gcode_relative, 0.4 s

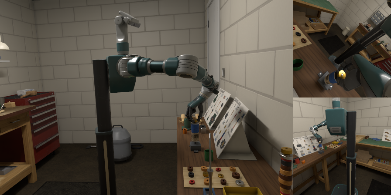R 421 -216 179, 1 1 -100, -100 5 -1, 20, tips 15 30 123, 24 63 125, 6 67 125, -10 43 56, -22 42 51. Base. Camera -111 -1448 515, 20 97 -14, 98 -21 -5

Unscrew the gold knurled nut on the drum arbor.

G91 G1 X0.8 Y0.9 Z0.2 A-0.2 B0.3 C26.2 S21.0
M100 (thumb) 0.0 -14.2 4.0
M100 (index) 1.9 9.2 2.8
M100 (middle) -0.4 11.3 3.4
